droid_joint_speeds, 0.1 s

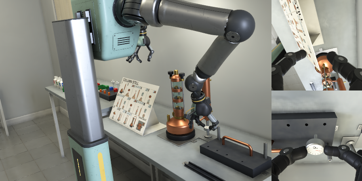R joints 65 64 -120 124 -30 -47 34, 347 -270 152, 29 2 -96, -5 100 1, 25, tips 0 -24 129, 23 81 144, 0 19 130, -23 81 144. L joints 119 61 -123 120 -76 8 -53, 446 324 403, 0 -1 -100, 94 -33 1, 35, tips 0 27 144, 23 -102 129, 0 -26 146, -23 -98 133. Torso joints 920. Base. Camera -519 -1119 674, 50 83 -26, 83 -54 -11

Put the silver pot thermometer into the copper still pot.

[-0.09, -0.84, 0.36, 0.19, -1.25, -0.43, 1.47, 0.92, 0.000, 0.000, 0.000, 0.000, -0.030, 0.011, 0.000, 0.000, 0.000, 0.000, -0.030, 0.011, 0.00, 0.01, 0.00, 0.00, 0.00, 0.00, 0.00, 0.72, 0.000, 0.000, 0.000, 0.000, 0.000, 0.000, 0.000, 0.000, 0.000, 0.000, 0.000, 0.000, 0.001, 0.000, 0.000, 0.00]
